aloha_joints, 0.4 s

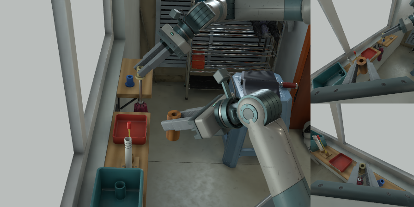R joints 70 32 -65 114 -140 71 48, 724 -34 133, 71 39 -59, 49 -87 0, 22. L joints 38 50 -8 130 -111 83 13, 608 275 188, 68 -46 -57, -57 -82 0, 32. Torso joints 700. Camera 598 1040 831, 6 -79 -61, -100 -8 2
[0.661, 0.879, -0.143, 2.265, -1.938, 1.447, 0.234, 0.25, 1.230, 0.554, -1.140, 1.990, -2.438, 1.244, 0.829, 0.17, 0.700]

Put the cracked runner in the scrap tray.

[0.664, 0.876, -0.147, 2.262, -1.940, 1.448, 0.234, 0.18, 1.272, 0.412, -1.168, 1.875, -2.412, 1.214, 0.779, 0.00, 0.700]
